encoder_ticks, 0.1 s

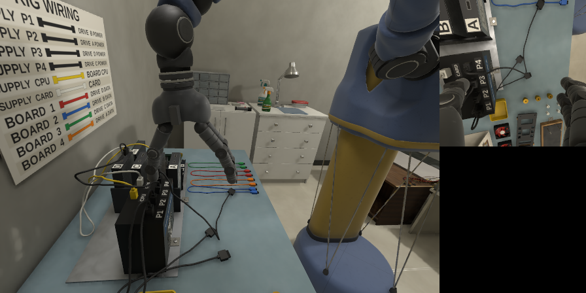R joints 134 34 110 91 49 39 59, 419 -925 1002, 2 14 -99, 14 98 14, 152, tips 0 -86 179, 15 91 178, -15 90 178. Torso joints 684. Base. Camera 787 -902 1231, -91 9 -41, 7 100 7
3577,2436,3304,3080,2603,2488,2718,152,0,-86,179,15,91,178,-15,90,178,684,0,0,2048

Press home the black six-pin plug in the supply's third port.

3591,2433,3293,3073,2610,2506,2724,152,0,-90,177,15,90,178,-15,90,178,684,0,0,2048
